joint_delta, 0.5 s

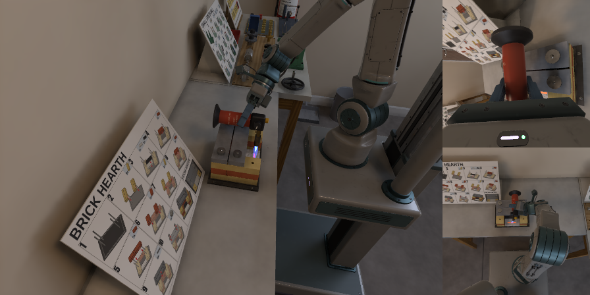R joints 47 6 34 142 68 43 -63, 418 64 157, 34 61 -72, 1 -76 -65, 41. Torso joints 514. Base. Camera 397 753 683, 8 -73 -68, -98 -17 6

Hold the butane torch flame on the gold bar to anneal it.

R501499500500501501499490 B500500500
